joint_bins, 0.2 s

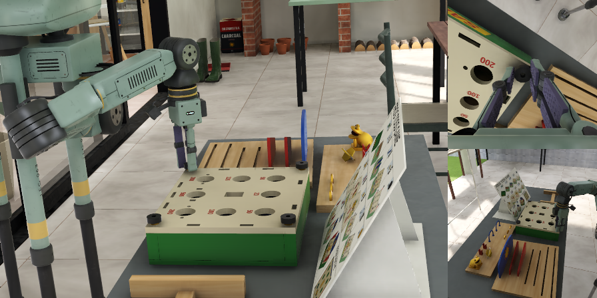R joints 92 97 -61 143 -62 101 -156, 471 -87 103, 0 0 -100, -52 86 0, 25. Torso joints 564. Base. Camera 876 -1640 611, -20 94 -29, 98 18 -7

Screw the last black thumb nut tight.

135 141 124 128 131 115 182 0 129 128 128 128
